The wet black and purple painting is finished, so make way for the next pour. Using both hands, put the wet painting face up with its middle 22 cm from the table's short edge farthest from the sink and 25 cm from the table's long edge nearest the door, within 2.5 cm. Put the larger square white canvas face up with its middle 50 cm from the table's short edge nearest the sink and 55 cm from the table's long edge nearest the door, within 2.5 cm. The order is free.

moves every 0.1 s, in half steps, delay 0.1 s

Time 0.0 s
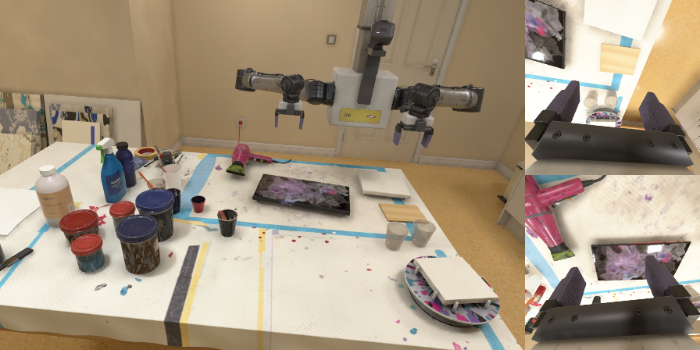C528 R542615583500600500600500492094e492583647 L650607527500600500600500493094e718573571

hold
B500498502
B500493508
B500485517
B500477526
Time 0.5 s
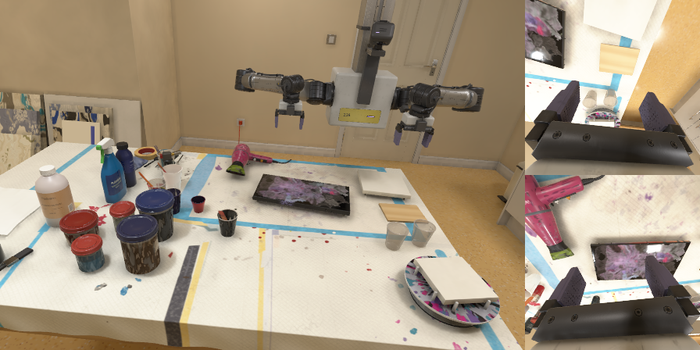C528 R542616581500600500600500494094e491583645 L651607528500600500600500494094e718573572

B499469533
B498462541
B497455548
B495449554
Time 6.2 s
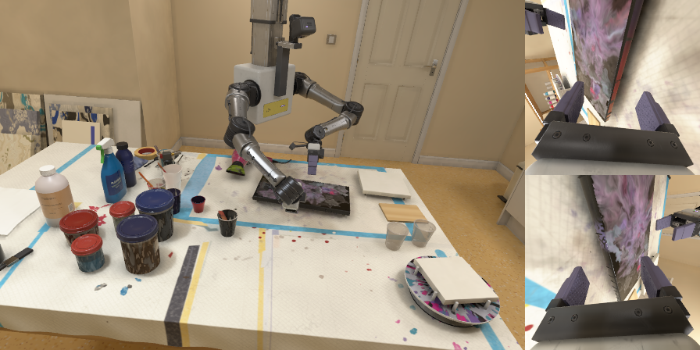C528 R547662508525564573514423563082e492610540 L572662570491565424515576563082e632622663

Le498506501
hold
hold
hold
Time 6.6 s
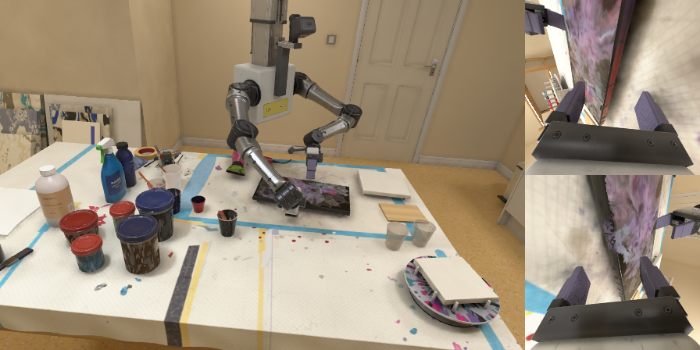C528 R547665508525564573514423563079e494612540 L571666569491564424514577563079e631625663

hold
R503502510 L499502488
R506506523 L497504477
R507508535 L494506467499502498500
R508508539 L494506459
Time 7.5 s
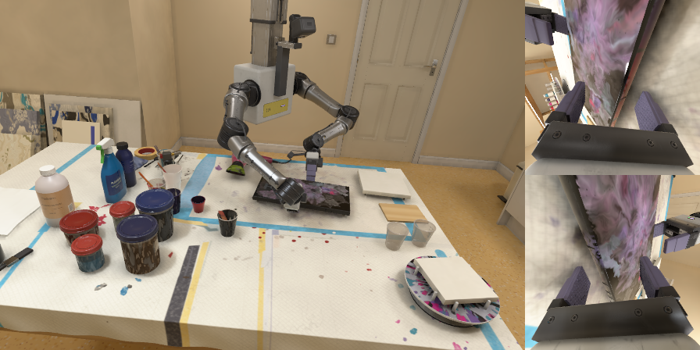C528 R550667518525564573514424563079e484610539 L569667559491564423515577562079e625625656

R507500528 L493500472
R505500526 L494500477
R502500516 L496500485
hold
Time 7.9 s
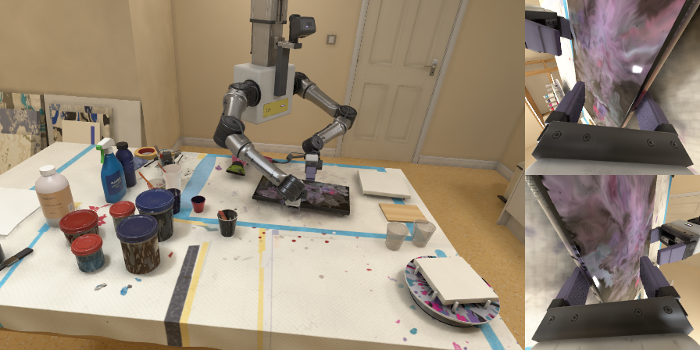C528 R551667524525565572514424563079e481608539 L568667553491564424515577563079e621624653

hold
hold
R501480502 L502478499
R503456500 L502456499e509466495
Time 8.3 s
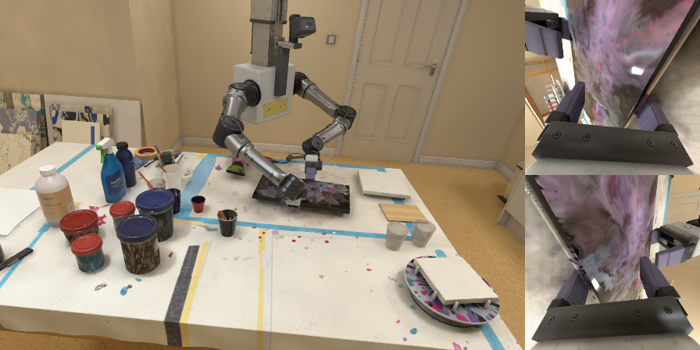C528 R551667525525564572514424563079e480608539 L568667553491564424515577563079e621624652

R502432499 L500432497
R502420499e488462497 L500418497
R500410500 L499408498
R500406500 L499406498
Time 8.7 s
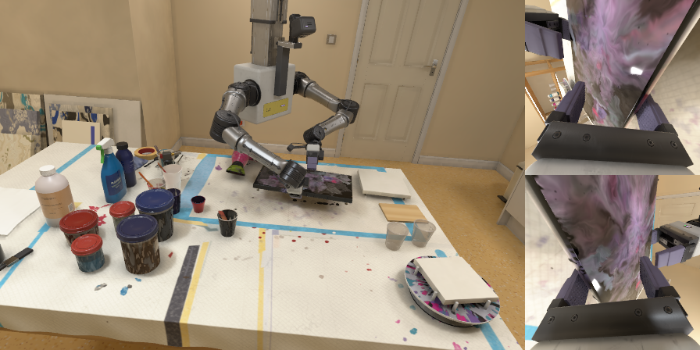C528 R551652525525565572514424563079e477603539 L568652553491564424515577562079e623615651

R500404500503500500500 L499404498e506440495
R498404501 L499400498e506432495
R498402501502502499500e487462503 L500398497500502500500e505430496
R498400501e493470501 L499398498e500436500
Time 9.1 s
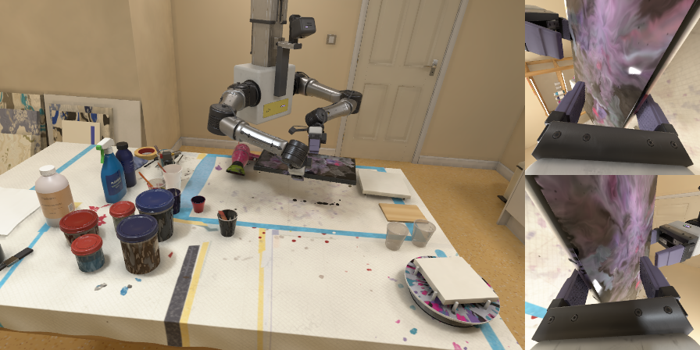C528 R551630525525564573515423563079e474594539 L568630553491564424515576563079e624599650

R497396500502502499500e494454502 L499394498500502500500e497436502
R494404499500504500500 L498400497500504500500e496444501
R491396502500506500500 L495396497498506501500e494440502
R488402501502508499500 L495400497498508501500e491444502
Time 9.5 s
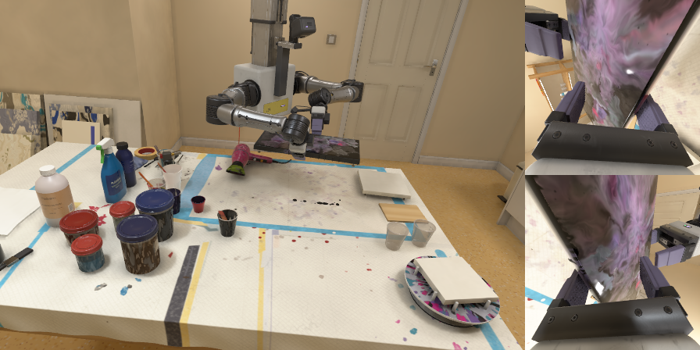C528 R550611525527564572516424563079e472587540 L567611552489564424517576562079e624589650

R484418502502512499500 L494416495500512500500
R480442503500514500500 L492440493500514500500
R481470505500514500500 L492470493500514500500
R485490504502510499500 L494490495500510500500
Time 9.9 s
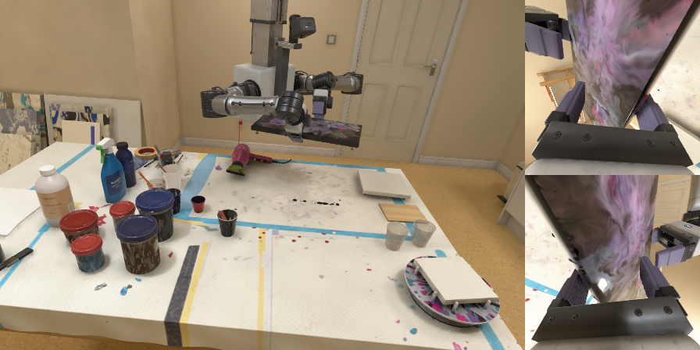C528 R546595525533564569522424561079e468582541 L566595551482564426522576561079e622581650

L496498495
R498500501500502500500 L498498497497502500500
hold
hold
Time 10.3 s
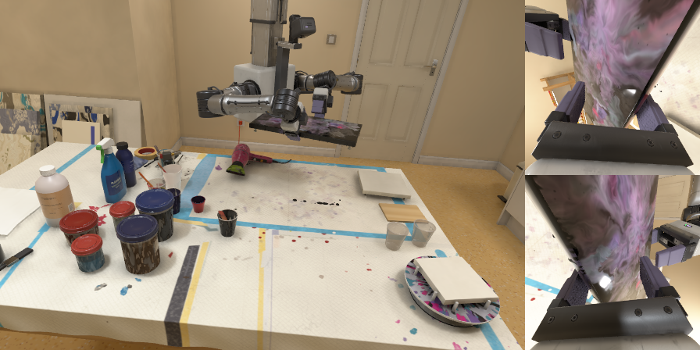C528 R545595525536564568524424560079e464582542 L565595551480564426525577559079e622581650

hold
Le498474504
Le496448511
L500500500e491432515
Le488436514
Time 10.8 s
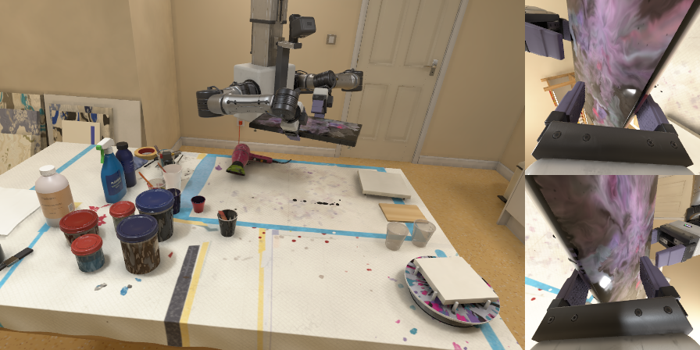C528 R545595525536564568524424560079e464582542 L565595551480564426525577559079e621575651

Le484440512
hold
hold
hold
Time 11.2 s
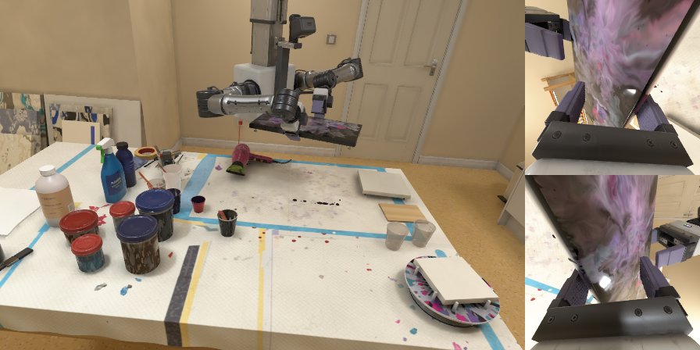C528 R545595525536564568524423560079e464582542 L565595551480564426524577559079e619564654

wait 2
B500500498
B499499495
B497498492
B496497490
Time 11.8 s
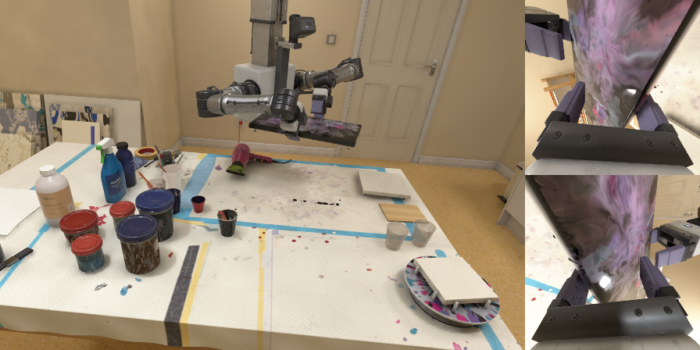C528 R543595525536564568524423560079e462582543 L564595550479564426525577559079e618564652

B496497488
B496496486
B495496485
B494496484
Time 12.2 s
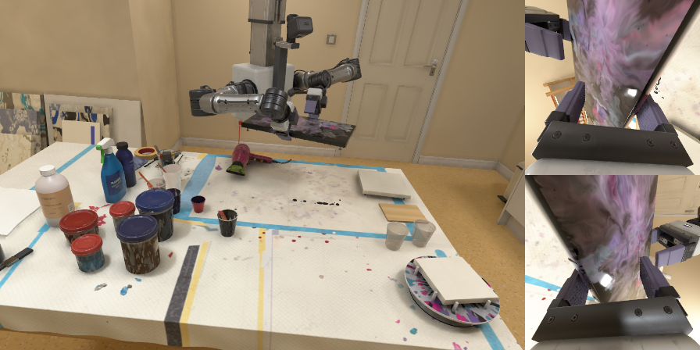C528 R536595525538564566526423559079e456582544 L557595549477564427527577558079e615564649

B494495483
B495494483
B495495483
B494496484
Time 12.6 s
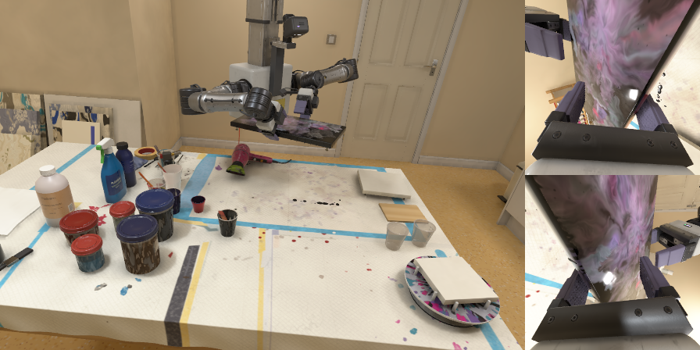C528 R525595524542564564529423557079e446582547 L547595547473564428530577557079e610564645

B495496485
B496495487
B497496489
B497497491
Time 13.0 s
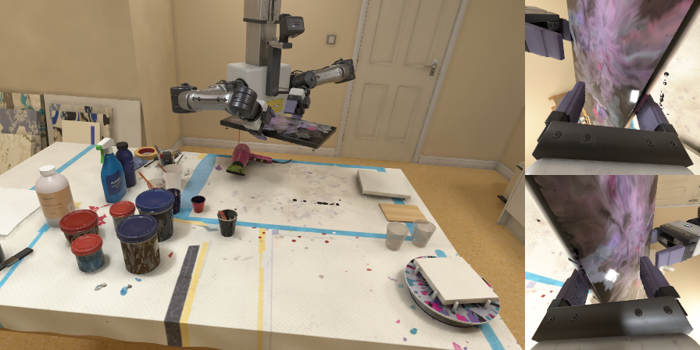C528 R515595524544564563532423556079e438582551 L539595546470564429532577556079e606564640

R501500502 B498498494
B499499497
B499500498
B499500498
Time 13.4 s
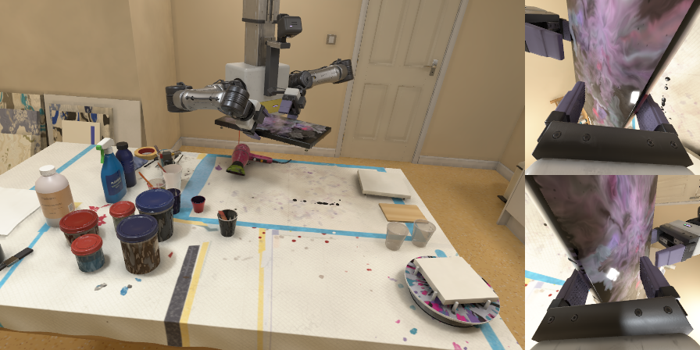C528 R511595523546564562533423555079e434582552 L534595545469564430533577555079e604564639

B499498495
B498497493
B496497490
B496496488
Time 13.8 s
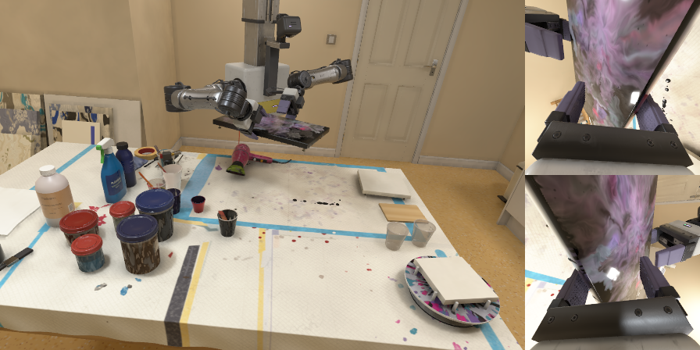C528 R507595523547564561534424555079e430582554 L531595545467564430534577554079e601564637

B496495486
B495495484
B495494483
B495493483
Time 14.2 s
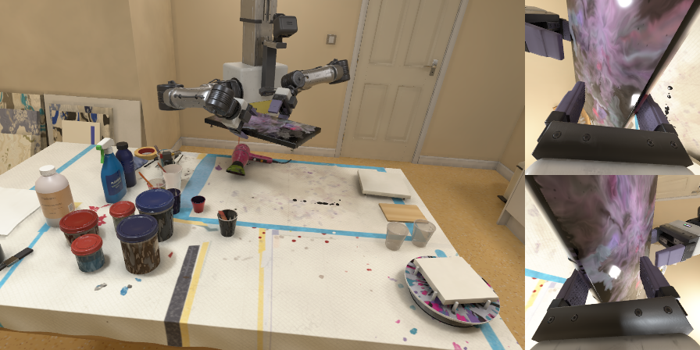C528 R499595523549564559536423554079e423582556 L524595544465564431536577553079e598564634

B494494483
B494494483
B496494484
B496494486
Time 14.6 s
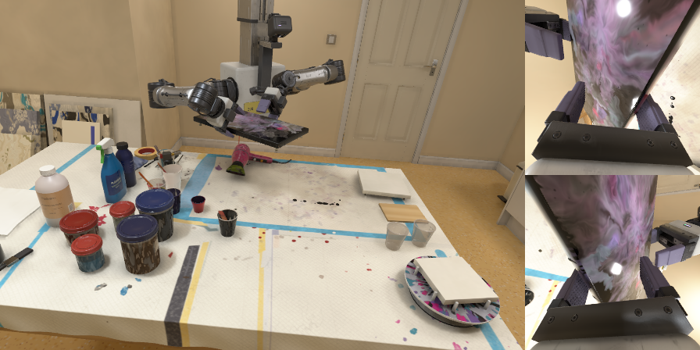C528 R487595524552564557538423552079e414582561 L513595544461564433539577551079e591564629

B496495487
B497496489
B498497492
B498498494
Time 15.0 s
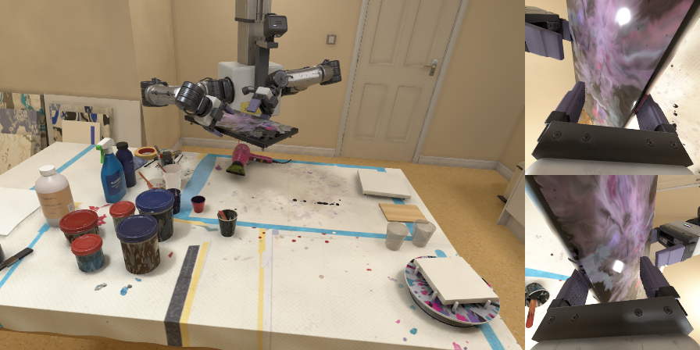C528 R478595525554564555540423550079e406582564 L505595543459564435541577550079e587564626

hold
B500499498
B499499498
B498498495
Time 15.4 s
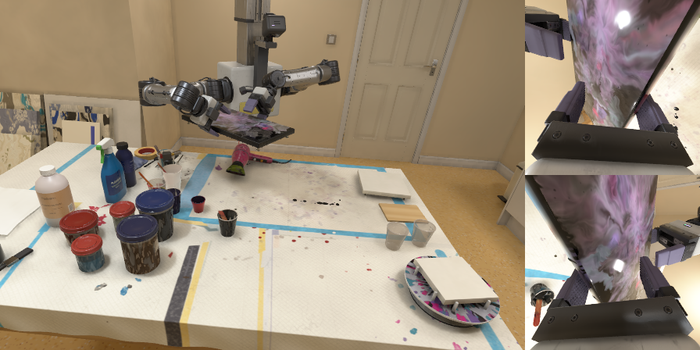C528 R476595525555564554541423550079e404582565 L502595544458564435541577549079e585564625

B498496492
B497495489
B496495488
B496495486
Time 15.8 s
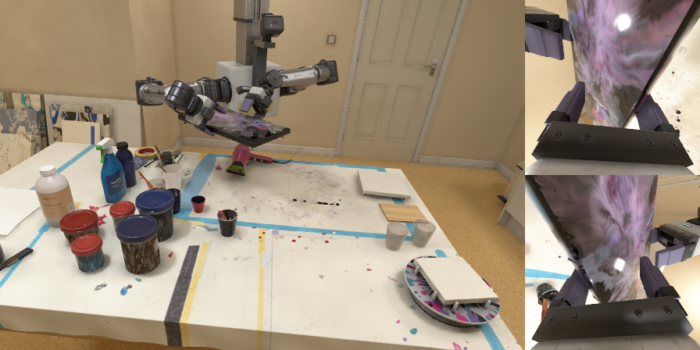C528 R471595526556564553542424549079e400582568 L498595543457564436542577548079e582564623

B496494485
B496493483
B496492483
B495492483
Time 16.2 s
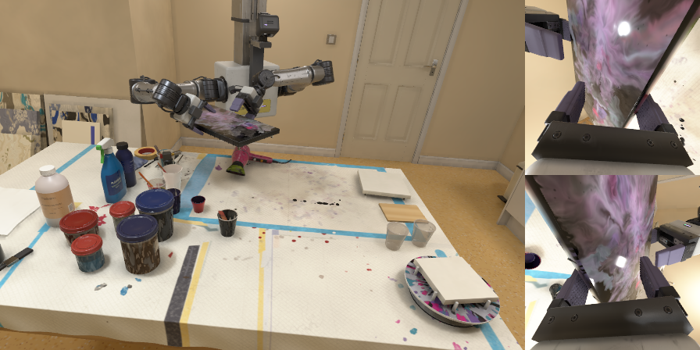C528 R459595527558564550544423547079e389582573 L487595543454564439545577546079e574564618

B495493483
B496493484
B497494486
B497495488
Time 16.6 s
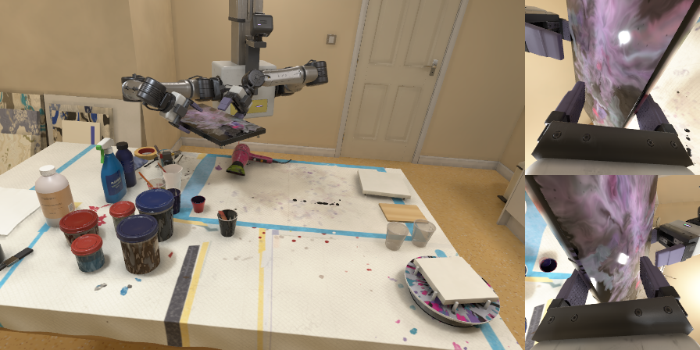C528 R449595529560564547546423545079e382582578 L478595544451564441547577544079e569564616

B497495489
B498496491
B499497494
hold
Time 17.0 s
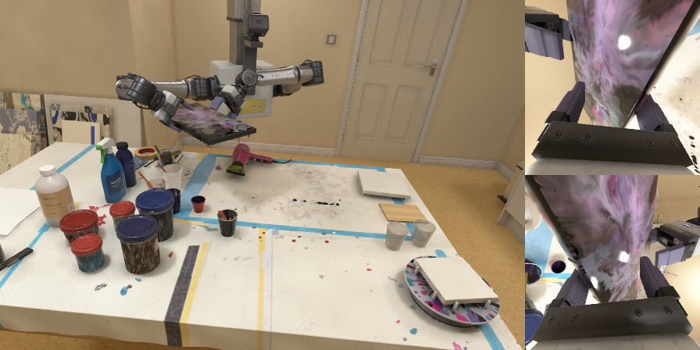C528 R441595531562564545548423543079e377582581 L471595545449564442548577543079e565564613

B500500499
B499499498
B499497495
B498496492
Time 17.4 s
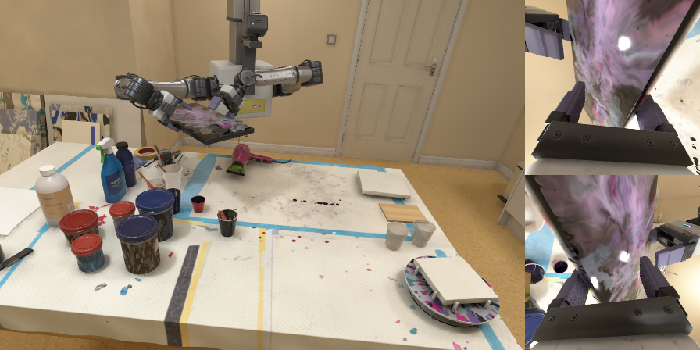C528 R440595531562564545548423543079e375582582 L470595545449564443548577542079e564564613

B497495489
B497494487
B497493485
B497493484
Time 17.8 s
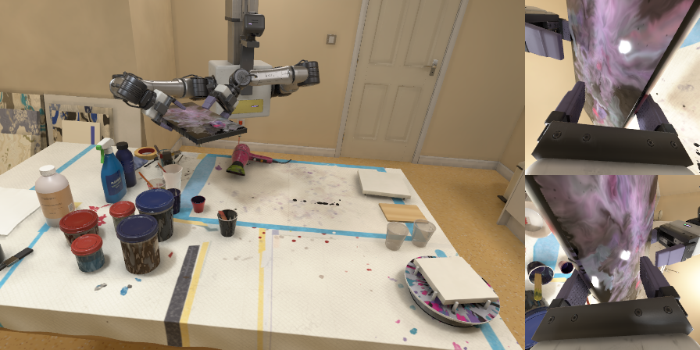C528 R432595533564564543550423541079e368582587 L462595546447564445550577540079e557564610

B497492483
B496492483
B496492483
B497492484
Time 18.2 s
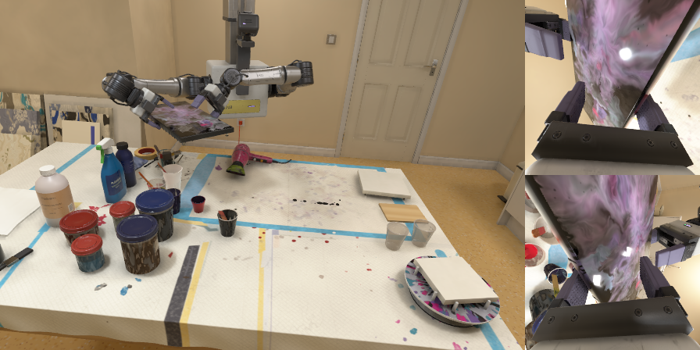C528 R421595536566564539552424539079e360582593 L451595547444564447552577538079e550564606

B497492484
B497493486
B498494487
B499495490
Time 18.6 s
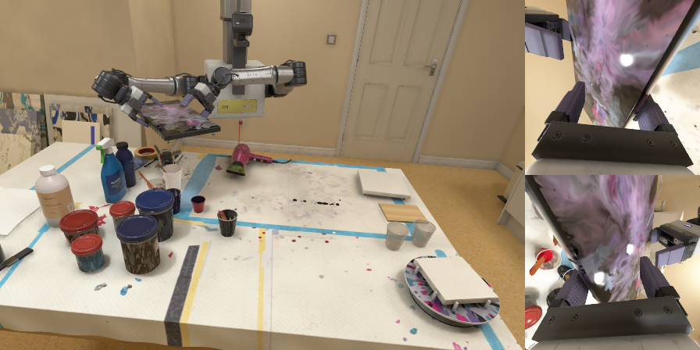C528 R412595539567564537553424537079e354582597 L443595549442564450553577536079e545564604

B499496492
B499498495
L500500500
B500499499
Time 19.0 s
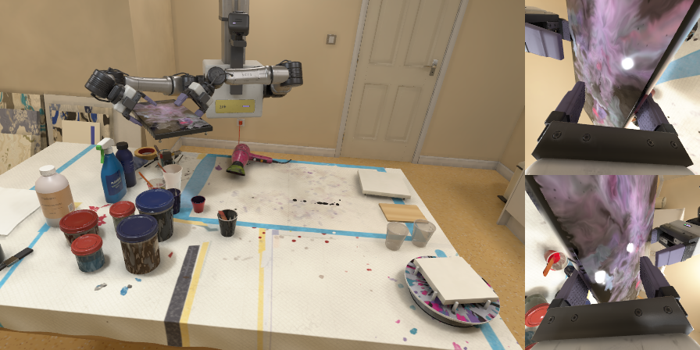C528 R406595540568564535554424535079e350582600 L437595549441564451554577534079e541564602

B500498497
B499497494
B498496491
B498494489
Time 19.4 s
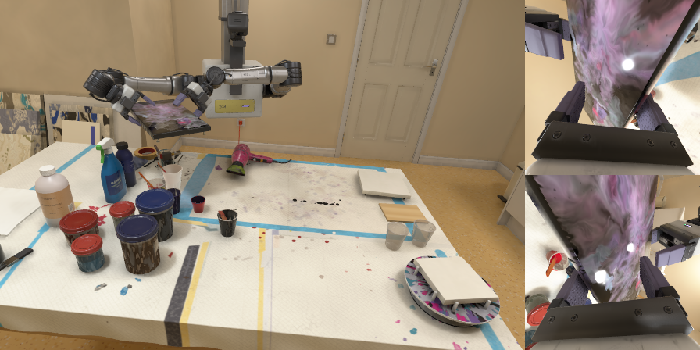C528 R404595541569564534554424535079e349582601 L436595550440564452554577534079e539564602

B498493487
B498493485
B498492484
B498491483
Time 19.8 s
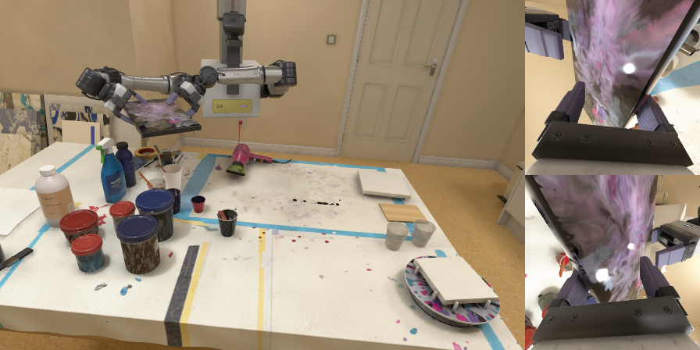C528 R396595544570564532556424533079e343582606 L428595551438564454556577532079e533564600

B498491483
B498492483
B498492484
B498492485
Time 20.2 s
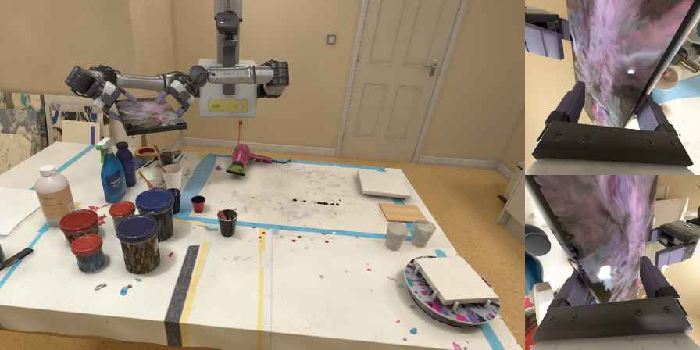C528 R385595548571564528557424530079e335582613 L417595554436564457557577529079e525564597

B498493486
B499494487
B500495490
B499496493
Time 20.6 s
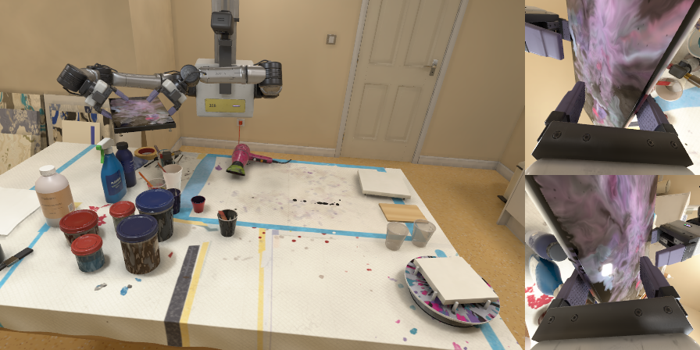C528 R376595552572564525558424527079e329582619 L408595557434564460558577527079e518564595

B499498496
hold
B500499498
B500498496
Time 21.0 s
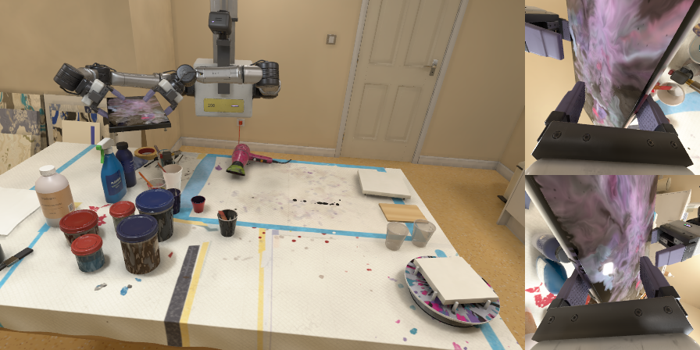C528 R373595553573564524559424526079e327582621 L406595557434564461559577526079e516564594

B500496493
B499495491
B499494489
B499493487
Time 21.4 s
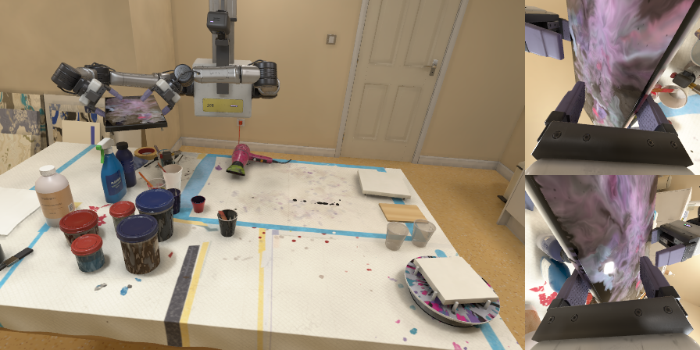C528 R369595555573564522559424525079e323582624 L401595559433564462559577524079e511564593

B499492485
B499492484
B499492483
B499492483
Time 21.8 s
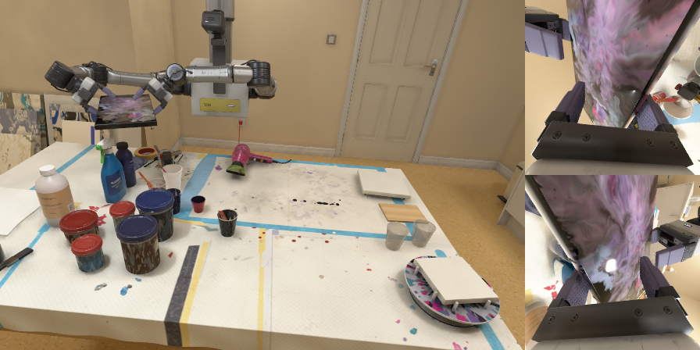C528 R361595559574564520560424523079e319582629 L393595561432564465560577522079e506564591

B499491483
B500491483
B500492485
B499494487
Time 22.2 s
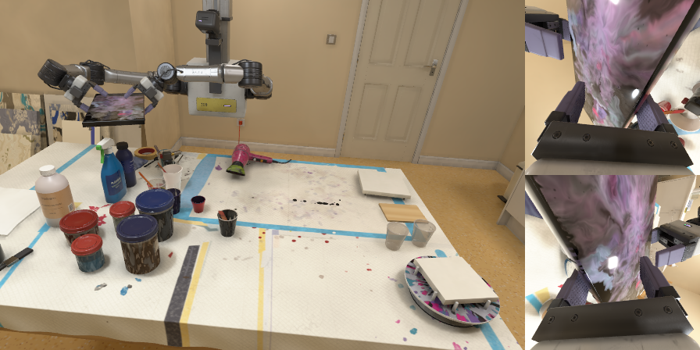C528 R351595564575564516561424520079e312582637 L383595565430564468561577519079e497564589

B499495489
B500495490
B501496493
B500498496
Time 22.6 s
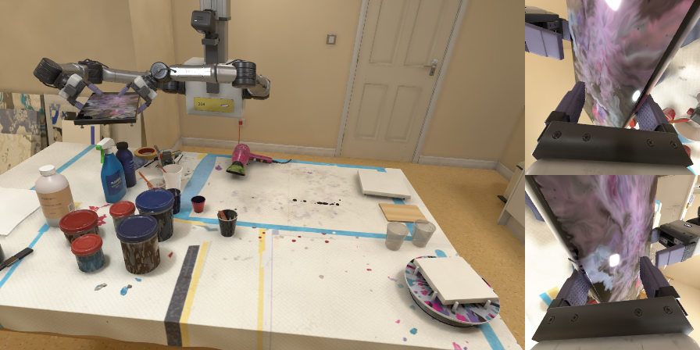C528 R344595568576564513562423518079e308582642 L377595568429564471562577517079e491564588

hold
B500499498
B500498496
B500496493
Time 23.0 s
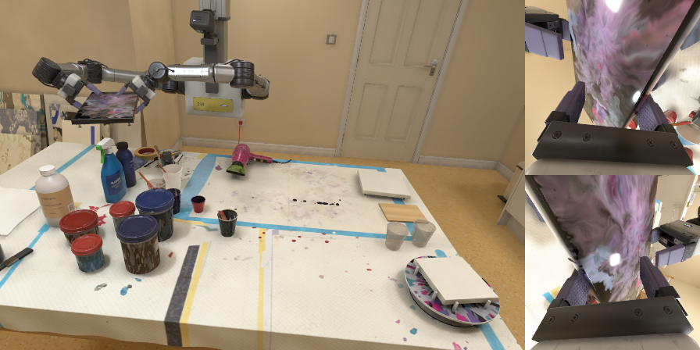C528 R343595569576564512562423517079e307582644 L375595568429564471562577516079e489564587

B500495490
B500494488
B500493486
B501492485
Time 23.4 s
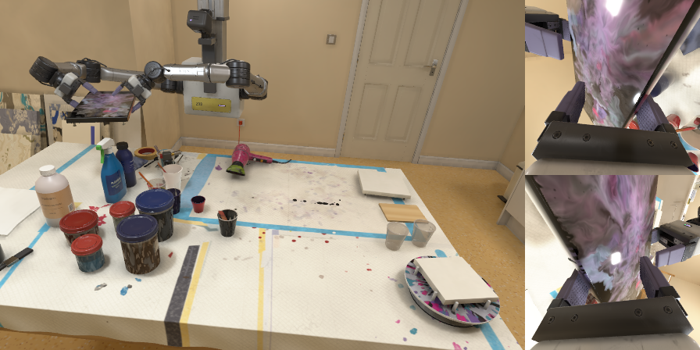C528 R337595573576564510563424515079e303582649 L369595571428564474563577514079e483564586

B501492484
B500492483
B500492483
B501492483
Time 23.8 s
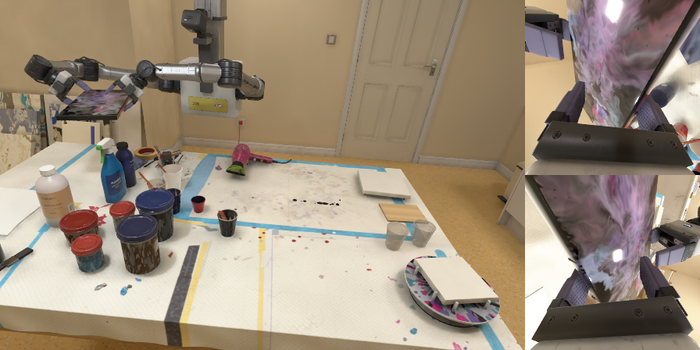C528 R329595577576564507563424513079e299582654 L361595574427564477563577512079e477564585

B501492484
B500493485
B500494487
B501495489
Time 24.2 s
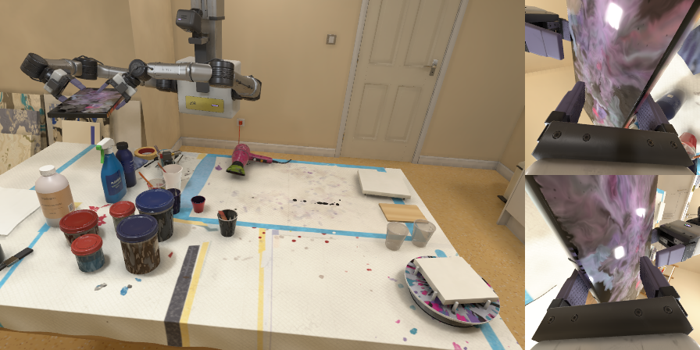C528 R319595584577564503564424509079e293582663 L352595580426564481564577508079e467564584

B501496491
B500497493
hold
B501499498
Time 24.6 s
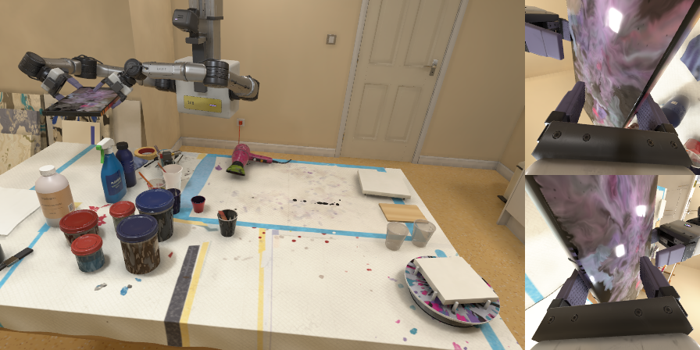C528 R316595587577564501564424508079e292582666 L348595582425564482564577507079e464564584

B501499498
B500498496
B500496493
B501495490
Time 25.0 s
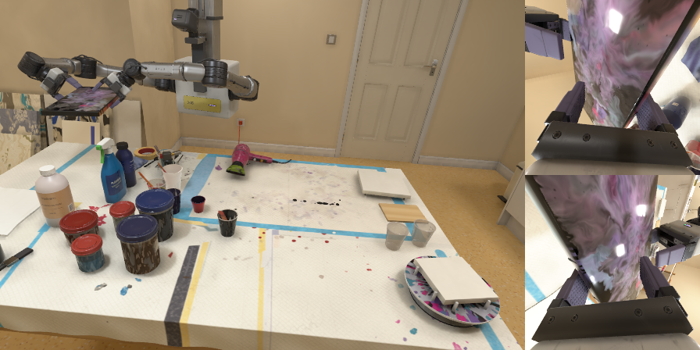C528 R314595588577564500564424507079e290582668 L346595583425564483564577506079e461564583

B501494488
B501494486
B501493484
B501492483
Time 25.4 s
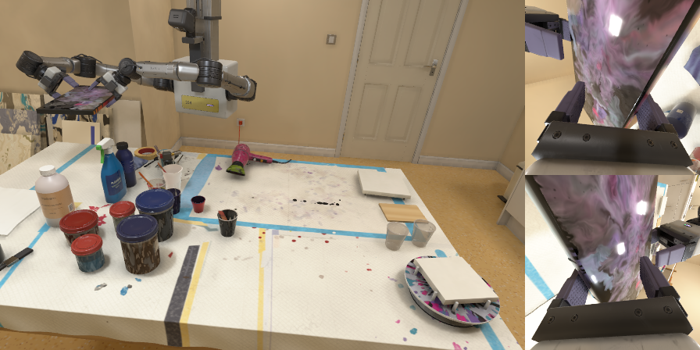C528 R309595592577564498564424505079e288582672 L340595586424564485564577504079e457564583

B502492483
B502493483
B502493483
B502493484
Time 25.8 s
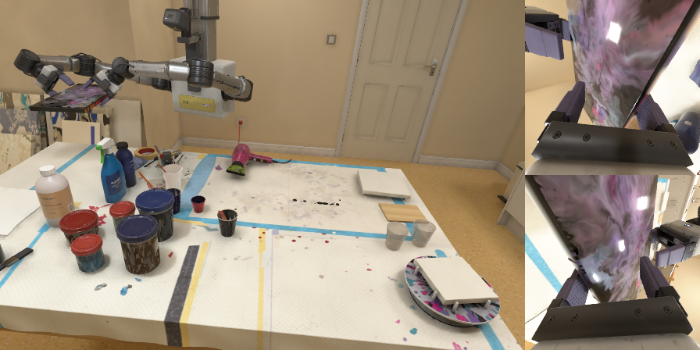C528 R300595600576564494564424501079e283582682 L331595591424564490564577501079e446564582

B501493486
B501494487
B502496489
B501497491
